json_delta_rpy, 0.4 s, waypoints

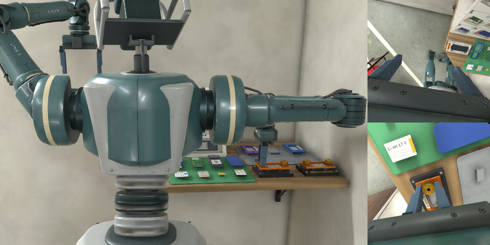R 321 -394 900, 1 -1 -100, 100 -5 1, 25. L 408 240 1206, 0 0 -100, 0 -100 0, 110. Base. Camera -809 -69 1312, 97 -4 -23, -4 -100 1

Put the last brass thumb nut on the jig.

{"right": {"position": {"x": -0.2, "y": 1.5, "z": 0.0}, "rotation": {"roll": 0.3, "pitch": 0.0, "yaw": -28.9}, "grip": 0.37}, "left": {"position": {"x": 0.4, "y": 0.3, "z": -0.7}}, "base": {"forward": 0.0, "left": 0.1, "turn_left": 0.0}}
